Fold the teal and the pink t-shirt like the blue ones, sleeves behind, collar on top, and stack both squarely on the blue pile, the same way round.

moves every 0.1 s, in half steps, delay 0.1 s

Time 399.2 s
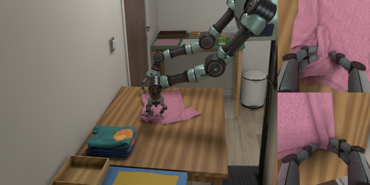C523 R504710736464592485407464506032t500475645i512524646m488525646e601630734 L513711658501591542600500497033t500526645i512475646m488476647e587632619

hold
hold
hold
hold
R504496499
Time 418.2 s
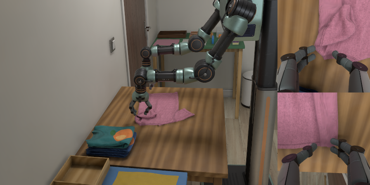C523 R502702734497600493400498509032t500475645i512524646m488524646e583632730 L491701644494597523599509490040t500529645i512472647m488472646e574636620

R504512499 L514512538495504494500
R502520499 L509522526497502497500
R502526501 L506532514499502498500
R502528501 L503534505
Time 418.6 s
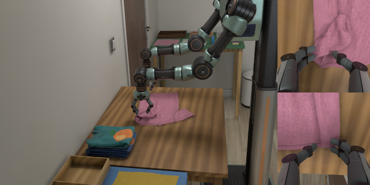C523 R502706734497600493400498509032t500475645i512524646m488524646e582632731 L493705651497598520599505488040t500529645i512472647m488472646e572635624

R502526499 L504532501500500500500
R502520499 L502526499
R502514499 L502518499
R504506501 L502508501
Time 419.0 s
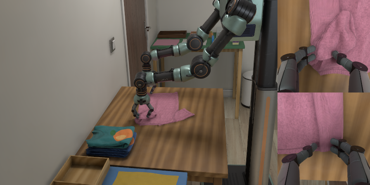C523 R502711734497600493400498509032t500475645i512524646m488524646e581631731 L493711651498598520599505487040t500529645i512472647m488472646e570634625

hold
hold
R502500499
hold
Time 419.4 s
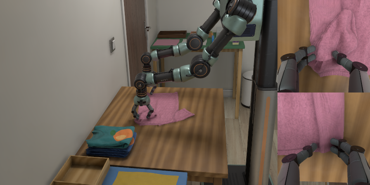C523 R502712734497600493400497509032t500475645i512524646m488524646e581631731 L493712651497598520599505487040t500529645i512472647m488473646e570634625

Lt500500501
hold
Rm500501500 Lm500499501
Rm500501501
R502494499 L504496499
R502486499 L504488499m500498501
